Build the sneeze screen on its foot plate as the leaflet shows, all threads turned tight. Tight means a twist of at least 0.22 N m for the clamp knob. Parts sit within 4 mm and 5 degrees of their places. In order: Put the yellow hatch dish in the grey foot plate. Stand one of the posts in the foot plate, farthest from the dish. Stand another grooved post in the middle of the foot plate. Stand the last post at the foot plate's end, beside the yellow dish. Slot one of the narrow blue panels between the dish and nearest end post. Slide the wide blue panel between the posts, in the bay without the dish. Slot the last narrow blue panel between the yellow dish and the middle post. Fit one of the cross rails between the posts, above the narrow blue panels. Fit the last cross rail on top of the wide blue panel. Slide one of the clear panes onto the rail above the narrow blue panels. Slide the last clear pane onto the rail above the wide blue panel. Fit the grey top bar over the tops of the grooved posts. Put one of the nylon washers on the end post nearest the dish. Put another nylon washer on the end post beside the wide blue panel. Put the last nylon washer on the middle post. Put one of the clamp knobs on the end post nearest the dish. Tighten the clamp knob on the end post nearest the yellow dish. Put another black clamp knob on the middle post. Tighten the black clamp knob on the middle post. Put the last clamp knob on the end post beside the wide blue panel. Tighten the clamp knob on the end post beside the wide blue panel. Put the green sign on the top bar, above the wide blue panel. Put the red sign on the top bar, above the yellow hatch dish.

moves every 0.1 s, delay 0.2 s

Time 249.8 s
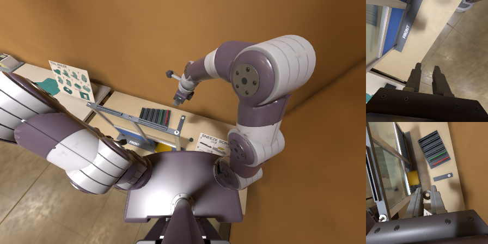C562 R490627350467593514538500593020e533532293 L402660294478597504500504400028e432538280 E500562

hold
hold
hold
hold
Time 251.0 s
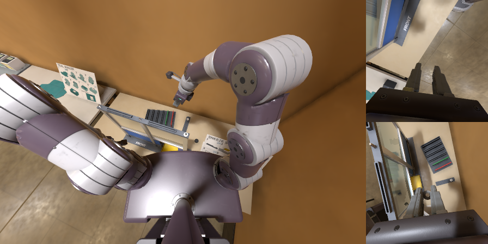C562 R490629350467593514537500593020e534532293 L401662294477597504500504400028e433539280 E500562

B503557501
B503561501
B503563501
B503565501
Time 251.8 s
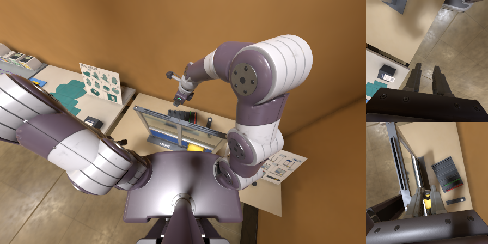C562 R490629350467593514538500593020e537532293 L402662294478597504500504400028e435539280 E500562

B502555501
B502550501
B502546500
B502539500
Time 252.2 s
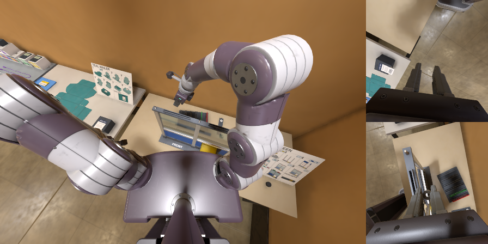C562 R491629350467593514538500593020e537532293 L402662294478597504500504400028e435539280 E500562

B502531501
B501524501
B501515500
B500507500
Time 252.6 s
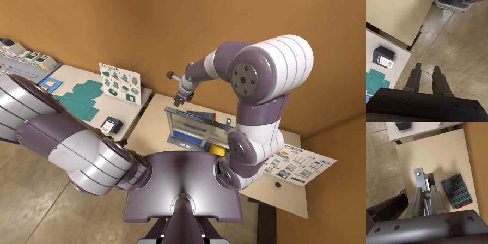C562 R491629350467594514538500593020e536532293 L403662294478597504500504400028e435539280 E500562

hold
hold
hold
hold
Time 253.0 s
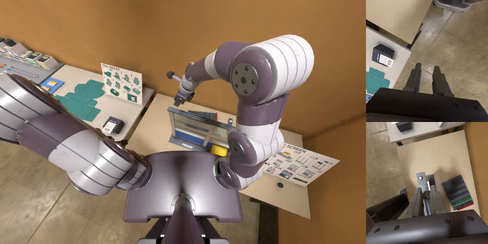C562 R491629350467593514538500593020e533532293 L402662294478597504500504400028e432539280 E500562

hold
hold
hold
hold
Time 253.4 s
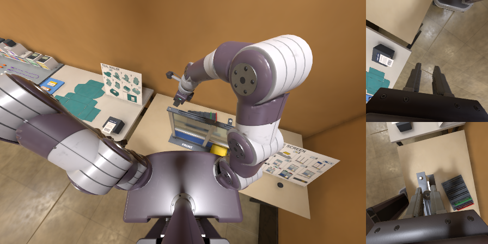C562 R490629350467593514537500593020e533532293 L402662294478597504500504400028e432539280 E500562

R497501499
R490504500500499499500
R484506500499498498500
R481508500499498497500
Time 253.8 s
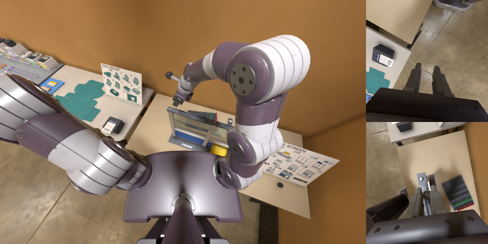C562 R488629350467594514537500593020e532532294 L402662294477597504500504400028e431539280 E500562

R483508501
R487508500500499499500
R492507499
R497505499
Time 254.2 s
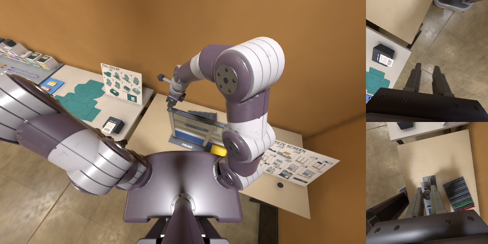C562 R481633351471595512535499594020e527535297 L402662294478597504500504400028e432539280 E500562

R500503499500500500500
hold
hold
hold
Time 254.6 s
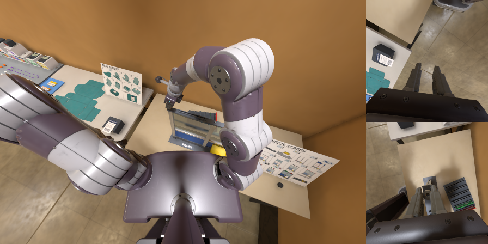C562 R479635351471595511535499594020e525537299 L402662294478597504500504400028e431539280 E500562

R501501500
R501504500
R501508500
R501509499
R501508499
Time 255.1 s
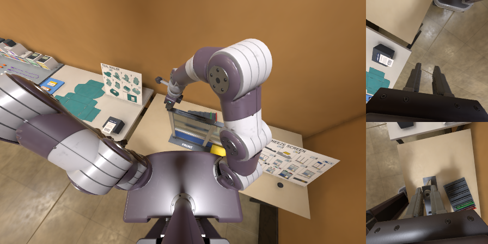C562 R479637351471595511535499594020e524537300 L402662294478597504500504400028e432539280 E500562

R501506499
R502504499
hold
R501499499
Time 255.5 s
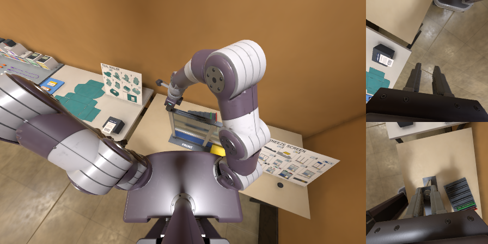C562 R479640351471595511535499594020e523539301 L402662294478597504500504400028e432539280 E500562

hold
R501499499500500500518
hold
hold
hold
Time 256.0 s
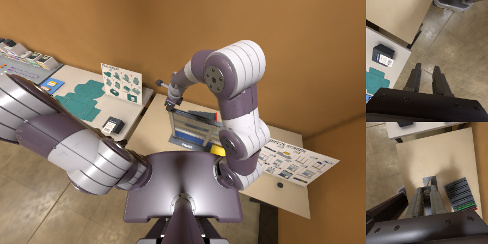C562 R479640351471595511535499594034e523539302 L402662294478597504500504400028e432539280 E500562

R501498499
R501490499
R501481500
R502475502500501500500
R503475506500503501506
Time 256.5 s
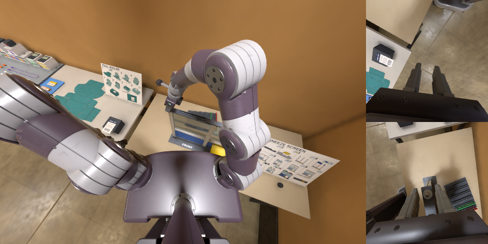C562 R479639351471595511535499594038e524538301 L402662294478597504500504400028e432539280 E500562

R504484516500508502500
R506496526501512503500
R508509531501515504500
R509519533501517504500
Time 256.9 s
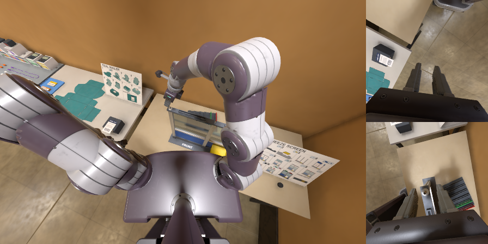C562 R480630355470595513540500591044e526536299 L402662294478597504500504400028e431539280 E500562

R511528530500518504500
R514534525500519504500
R518540520501519503500
R520544515501519502500
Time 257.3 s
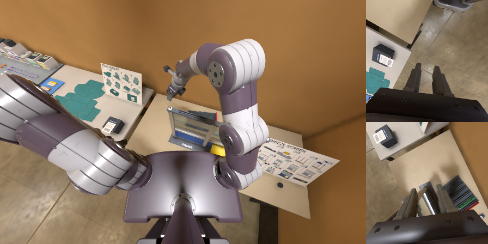C562 R483637369469593520561503579044e526541307 L402662294478597504500504400028e432539280 E500562

R521547513500519501500
R521546512500519500500
R520544513501519500500
R520544513501519500500
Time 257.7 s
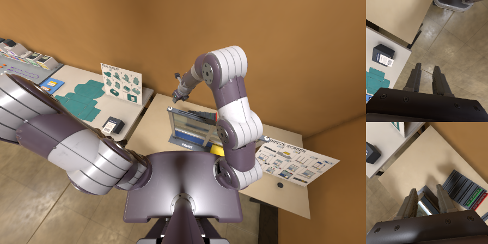C562 R491656377473592528581506558044e524551318 L402662294478597504500504400028e431539280 E500562

R520543513501519499500
R520543512501519499500
R520542512501519499500
R520540510501518500500
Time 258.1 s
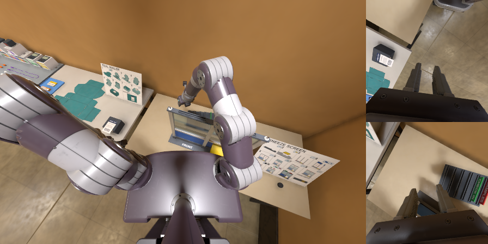C562 R499676383482592535594506533044e523564328 L402662294478597504500504400028e432539280 E500562

R517534508502516500500
R514526506502512500500
R508513503501506500500
R503504500
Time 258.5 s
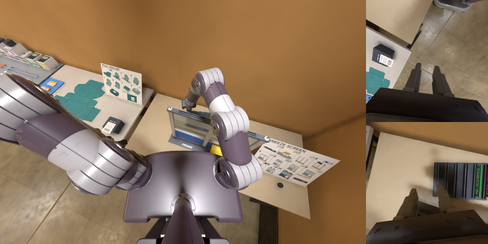C562 R507693388492592539600506508044e522579334 L402662294478597504500504400028e432539279 E500562

hold
hold
hold
B500495500
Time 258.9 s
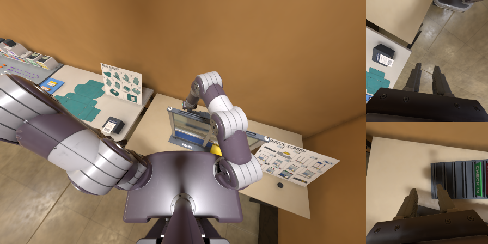C562 R509697389494592540600506502044e523583335 L402662294478597504500504400028e432539279 E500562

B500486500
R503499499500501500500 B500475500
B500465500
B500457500
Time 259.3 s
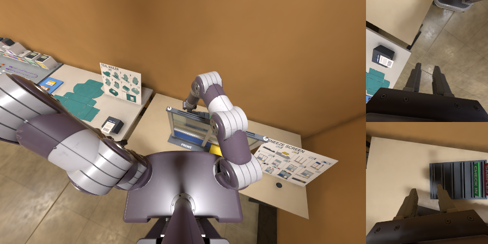C562 R510697389495592540600505502044e524583335 L403662294478597504500504400028e433539279 E500562

B499450500
B499444500
B500439500
B500435499
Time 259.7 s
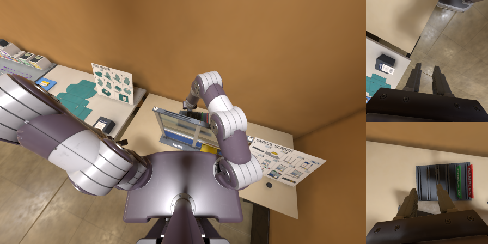C562 R509697389495592540600505501044e520583336 L402662294478597504500504400028e429539279 E500562

B499433499
B499433500
R501499498 B500433500
B500437500
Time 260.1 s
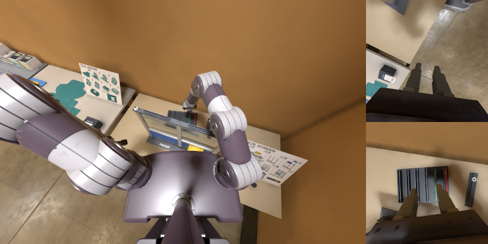C562 R509697389495592540600505502044e519583335 L402662294478597504500504400028e428539279 E500562

B500441500
B500447500
B500453499
B499462499
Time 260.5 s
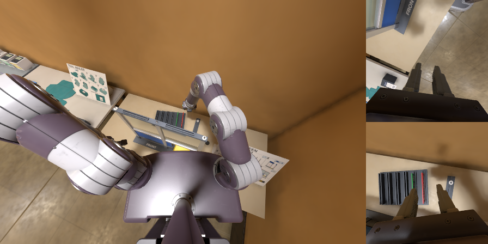C562 R508697389494592540600505502044e518583336 L401661294477597504500504400028e427539280 E500562

B499471500
B500481500
B500491500
hold
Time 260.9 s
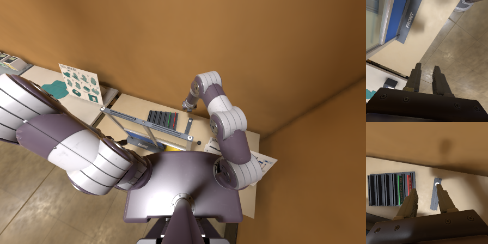C562 R508697389494592540600506502044e519583336 L401661294477597504500504400028e429539279 E500562

hold
hold
hold
hold
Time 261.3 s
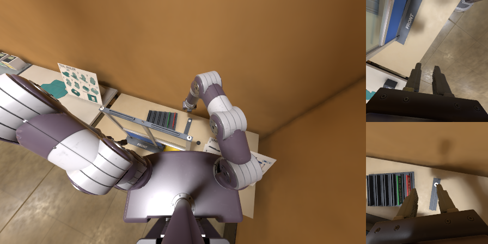C562 R509697389495592540600505502044e523583335 L402662294478597504500504400028e432539279 E500562

hold
hold
hold
R500500499 L500501499
